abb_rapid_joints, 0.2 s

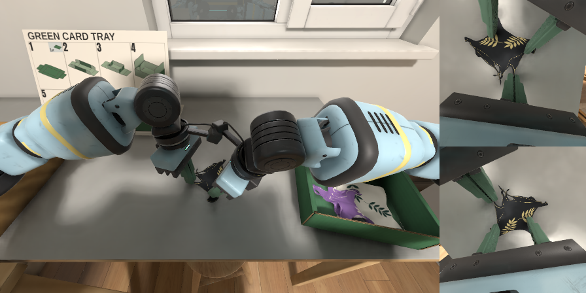R joints 121 29 -86 121 72 -72 35, 464 -3 797, 24 38 -89, 85 -52 0, 58. L joints 117 29 -75 107 91 -95 -34, 474 73 802, -8 -13 -99, -93 37 2, 1. Torso joints 251. Base. Head 0 46. Camera 239 0 1153, 70 0 -72, 0 -100 0
T_ROB_R: MoveAbsJ [121.2,29.3,-85.6,121.2,72.0,-71.9,35.0], vmax, fine, tool0;
T_ROB_R: g_MoveTo 58.0;
T_ROB_L: MoveAbsJ [117.1,28.9,-75.5,107.0,91.3,-95.5,-33.8], vmax, fine, tool0;
T_ROB_L: g_MoveTo 1.3;
Set_torso [251.2];
Set_base [0.0,0.0,0.0];
Set_head [-0.1,45.8];

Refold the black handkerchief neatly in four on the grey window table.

T_ROB_R: MoveAbsJ [120.2,29.2,-86.2,120.2,72.4,-71.2,34.2], vmax, fine, tool0;
T_ROB_L: MoveAbsJ [117.2,28.9,-75.3,105.3,91.4,-95.8,-37.0], vmax, fine, tool0;
T_ROB_L: g_MoveTo 0.6;
Set_base [0.1,-0.1,0.0];
